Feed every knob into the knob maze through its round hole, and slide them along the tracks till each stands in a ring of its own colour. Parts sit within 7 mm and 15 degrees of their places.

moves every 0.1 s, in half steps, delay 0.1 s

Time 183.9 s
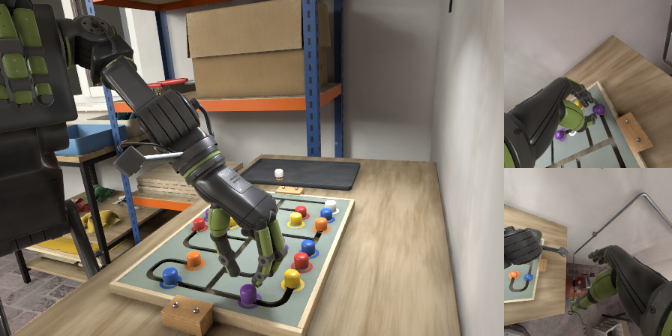C518 R441505341501600500565500424096t515488623i521606624m504606625r487607622l472604602e358475325 L492568351499600498408499540025t515473624i524433625m507434625r490457556l478458551e454541434

L515494610t500503500i500498500r500501503l501502505
L514500609r500499505l500500503e517512599
L513500607l500500503
L514498609l500500502
L514498609r500500502
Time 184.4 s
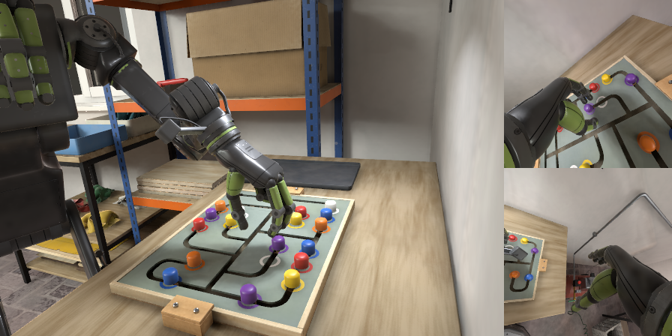C518 R441505341501600500565500424096t515488623i521606624m504606625r487607622l472604602e358475325 L496566379499600499408499540038t515480624i524427625m507427625r490459563l478460557e458546460

L513498607
L513498607r500501501l501500501
L514498609r500501501
L514498609502500499500l500501501
L514498606l500501501
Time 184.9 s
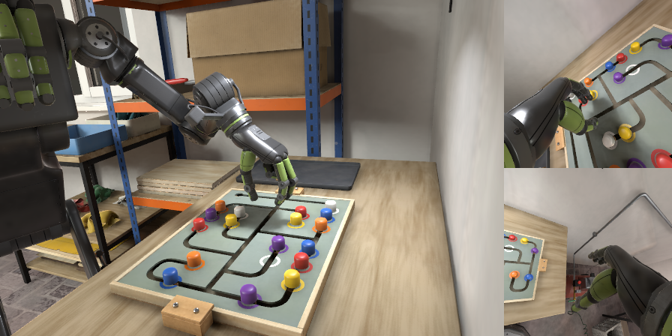C518 R441505341501600500565500424096t515488623i521606624m504606625r487607622l472604602e358475325 L500567412498600499408499540038t515480624i524427625m507427625r490460566l479460559e455541494

L513498604
L513498607
L514498609
L514498609
L513498607
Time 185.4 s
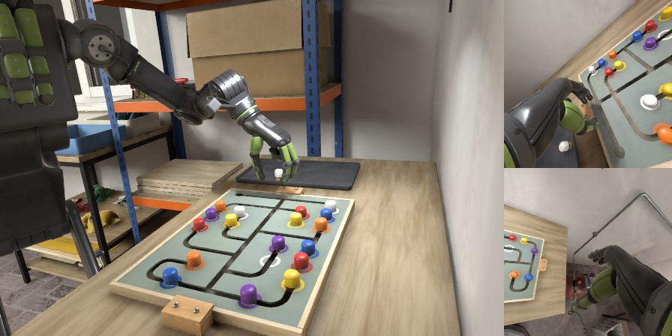C518 R441505341501600500565500424096t515488623i521606624m504606625r487607622l472604602e358475325 L504567441499600499408499540038t515480624i524427625m507427625r490460566l479461560e443533517

L513498607
L513498601
L509506579503500498500
L505512552
L503510526
